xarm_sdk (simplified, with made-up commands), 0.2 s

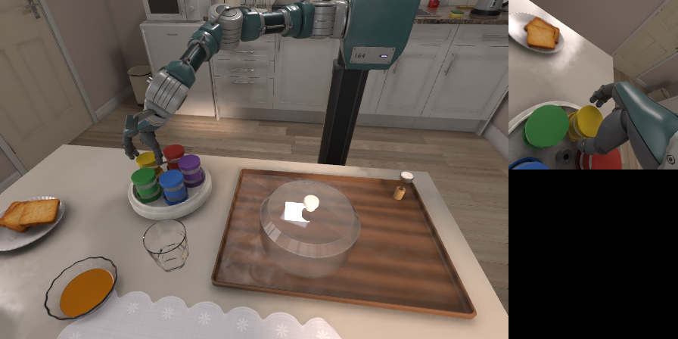R 557 -621 104, 1 -3 -100, -23 -97 3, 68, tips 15 5 124, 24 89 125, 6 88 125, -10 41 61, -21 39 56. Base. Camera 1086 -240 529, -76 -12 -63, -14 99 -2
arm.set_servo_cartesian([557.4, -621.1, 104.2, 178.4, -0.7, -13.5])
arm.set_gripper_position(604)
arm.move_thumb(14.7, 5.0, 124.4)
arm.move_index(24.2, 88.5, 125.4)
arm.move_middle(6.2, 88.0, 125.5)
arm.move_ring(-10.0, 40.8, 61.1)
arm.move_little(-21.3, 38.9, 56.0)
base.move(0.0, 0.0, 0.0)

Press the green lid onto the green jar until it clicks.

arm.set_servo_cartesian([564.8, -618.9, 114.7, 178.5, -0.6, -9.3])
arm.set_gripper_position(495)
arm.move_thumb(14.7, 14.0, 124.4)
arm.move_index(24.2, 80.0, 125.4)
arm.move_middle(6.2, 79.5, 125.5)
arm.move_ring(-10.0, 39.9, 66.0)
arm.move_little(-21.4, 39.5, 59.3)
